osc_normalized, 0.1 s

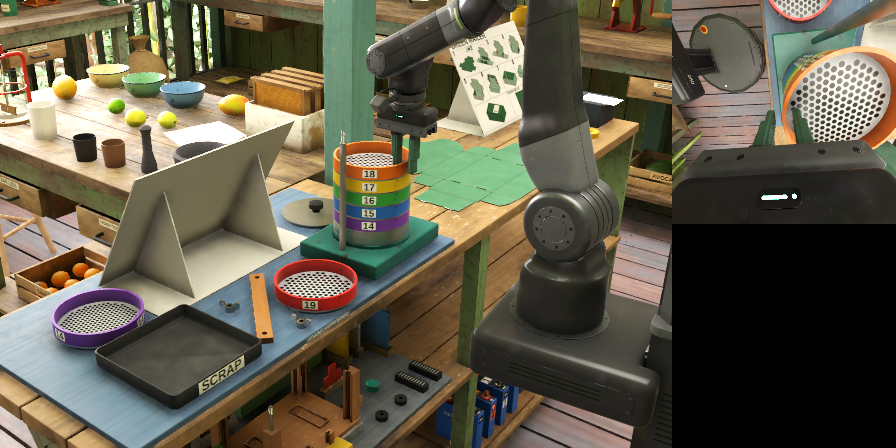R 434 -130 220, 0 0 -100, 100 -7 0, 24. Camera -261 1218 796, 49 -77 -42, -84 -54 0

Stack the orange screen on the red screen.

[0.000, 0.000, 0.000, 0.000, 0.000, 0.000, 0.99]
